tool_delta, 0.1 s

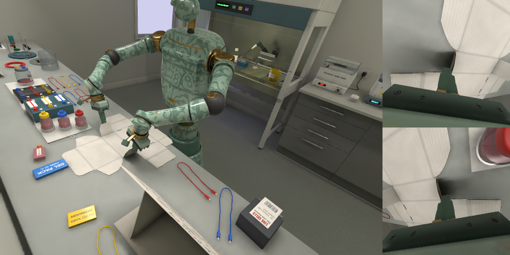R -394 647 933, 23 95 -22, -70 32 64, 0. L -183 647 737, -23 95 22, -70 -32 64, 0. Base. Camera 705, 7 55 83, 99 -13 0

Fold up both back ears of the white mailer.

R499470506502500500500 L499529507498500500500 B500500500
